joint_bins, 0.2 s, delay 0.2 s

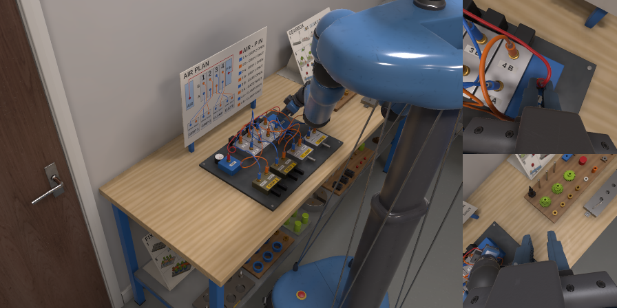R joints -10 18 124 -12 -109 11, 569 -176 366, 56 -10 -82, -15 -99 2, 24. L joints -27 27 54 -34 -72 81, 615 75 76, 40 40 -83, 71 -70 1, 11. Torso joints 841. Base. Camera -840 854 1279, 70 -26 -66, -33 -94 2

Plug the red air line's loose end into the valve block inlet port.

128 128 128 128 128 128 66 128 128 130 128 126 127 0 128 128 128 128
